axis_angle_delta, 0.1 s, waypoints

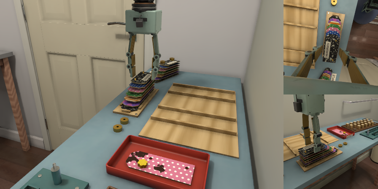R 515 585 1022, 0 0 -100, -100 -1 0, 78. Camera 808 -215 1302, -32 86 -41, 94 35 1

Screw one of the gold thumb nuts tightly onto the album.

position: 0.0 0.0 1.5; rotation: 0.06 0.04 -1.00 0.8
